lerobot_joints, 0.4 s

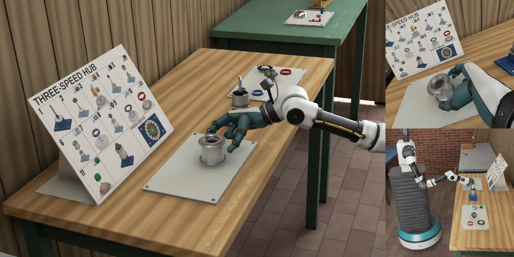R joints 15 8 100 11 -48 65, 609 -242 54, 57 59 -58, 72 -70 0, 75, tips 15 2 124, 24 91 125, 6 92 125, -10 41 66, -21 39 60. Torso joints 307. Base. Camera 428 1012 735, 18 -88 -45, -98 -17 -6
{"j1.pos": 14.8, "j2.pos": 8.3, "j3.pos": 99.5, "j4.pos": 10.5, "j5.pos": -47.7, "j6.pos": 64.8, "grip.pos": 78, "thumb_x.pos": 15.2, "thumb_y.pos": 1.8, "thumb_z.pos": 124.3, "index_x.pos": 23.9, "index_y.pos": 91.3, "index_z.pos": 125.2, "middle_x.pos": 6.0, "middle_y.pos": 91.7, "middle_z.pos": 125.2, "ring_x.pos": -9.8, "ring_y.pos": 40.7, "ring_z.pos": 65.8, "little_x.pos": -21.1, "little_y.pos": 39.0, "little_z.pos": 59.7, "t1.pos": 306.6, "forward.pos": 0.0, "left.pos": 0.0, "turn_left.pos": 0.0}

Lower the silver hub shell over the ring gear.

{"j1.pos": 17.4, "j2.pos": 4.8, "j3.pos": 95.6, "j4.pos": 7.9, "j5.pos": -46.5, "j6.pos": 63.6, "grip.pos": 77, "thumb_x.pos": 15.2, "thumb_y.pos": 1.5, "thumb_z.pos": 124.3, "index_x.pos": 23.9, "index_y.pos": 91.0, "index_z.pos": 125.3, "middle_x.pos": 6.0, "middle_y.pos": 91.5, "middle_z.pos": 125.2, "ring_x.pos": -9.8, "ring_y.pos": 40.7, "ring_z.pos": 65.9, "little_x.pos": -20.9, "little_y.pos": 39.3, "little_z.pos": 59.2, "t1.pos": 306.6, "forward.pos": -0.1, "left.pos": -0.1, "turn_left.pos": 0.0}
